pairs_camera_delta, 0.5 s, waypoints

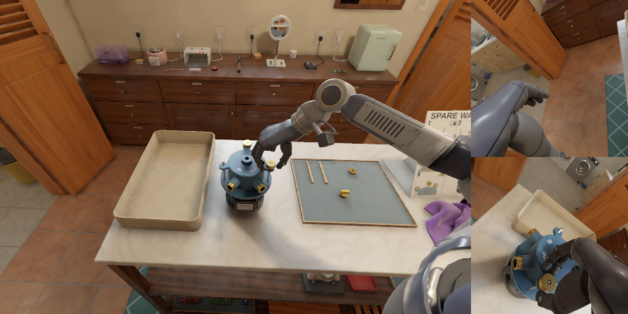R 98 20 602, -1 71 70, -99 -9 8, 32, tips 15 23 125, 25 70 125, 7 70 125, -10 40 66, -21 39 60. L -495 107 360, -1 71 70, 53 60 -60, 96, tips 15 12 123, 21 -106 124, 4 -106 125, -13 -107 122, -28 -104 102. Base. Head -12 45. Camera 641, 1 -71 -70

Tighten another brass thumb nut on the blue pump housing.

R: position x=+0 y=-1 z=+2 rotation rx=+0.1 ry=-39.3 rz=-38.8 grip=+1 thumb thumb_x=+0 thumb_y=+0 thumb_z=+0 index index_x=+0 index_y=+0 index_z=+0 middle middle_x=+0 middle_y=+0 middle_z=+0 ring ring_x=+0 ring_y=+0 ring_z=+0 little little_x=+0 little_y=+0 little_z=+0 | L: position x=+1 y=-2 z=+2 rotation rx=-0.1 ry=+0.0 rz=+0.0 | base forward=+1 left=-1 turn_left=-0.1
